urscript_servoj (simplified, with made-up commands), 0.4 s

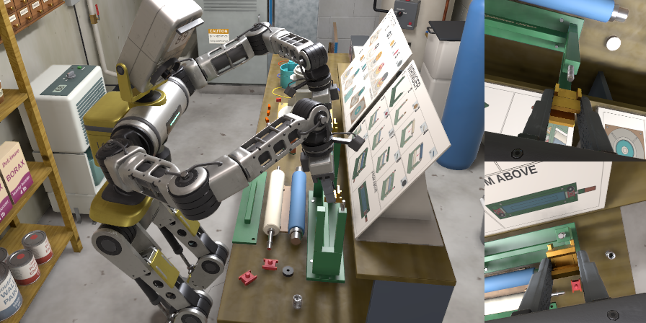R joints 103 36 -82 81 88 -96 -140, 552 -191 279, 26 2 -96, 8 -100 0, 29. L joints 115 28 -98 84 -81 89 -121, 528 127 279, 25 2 -97, -8 100 0, 29. Torso joints 357. Base. Camera 551 -1046 949, -19 80 -57, 98 21 -3
right: servoj([1.8009, 0.6270, -1.4244, 1.4066, 1.5348, -1.6743, -2.4443])
right: rq_move(188)
left: servoj([2.0044, 0.4961, -1.7120, 1.4653, -1.4214, 1.5487, -2.1118])
left: rq_move(188)
set_torso([0.357])
set_base([0.000, 0.000, 0.0000])

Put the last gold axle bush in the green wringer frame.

right: servoj([1.7307, 0.6593, -1.4380, 1.4671, 1.4918, -1.6092, -2.4199])
right: rq_move(190)
left: servoj([1.9499, 0.5274, -1.7396, 1.5472, -1.4883, 1.4730, -2.0544])
left: rq_move(190)
set_base([0.000, 0.000, 0.0001])
